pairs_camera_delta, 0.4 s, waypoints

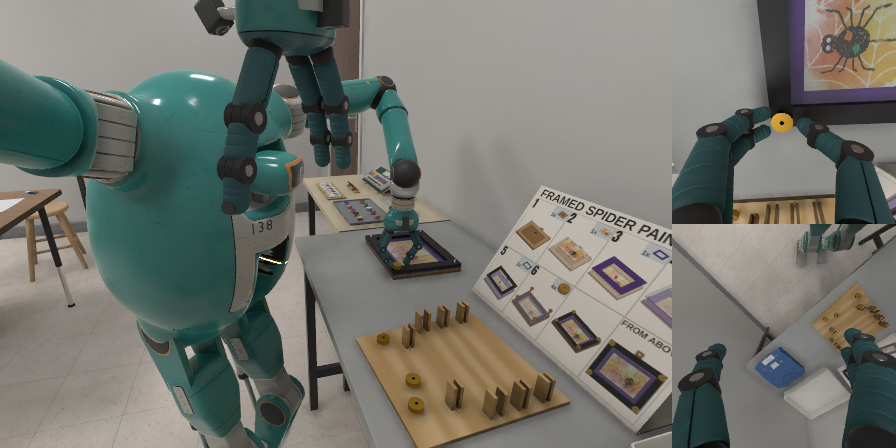R -34 -46 306, 0 93 37, 42 -34 84, 126, tips 0 -75 146, 12 74 147, -12 74 147. L 166 96 987, -2 94 35, 99 -3 12, 28, tips 0 23 145, 12 -22 147, -12 -22 147. Base. Camera 1264, -1 -93 -37

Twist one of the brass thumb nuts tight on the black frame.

R: position x=+0 y=+1 z=+0 index index_x=+0 index_y=+0 index_z=+0 middle middle_x=+0 middle_y=+0 middle_z=+0 | L: position x=-2 y=+3 z=+3 rotation rx=+0.9 ry=-50.7 rz=-18.7 grip=-1 thumb thumb_x=+0 thumb_y=+0 thumb_z=+0 index index_x=+0 index_y=+0 index_z=+0 | base forward=+0 left=+0 turn_left=+0.0
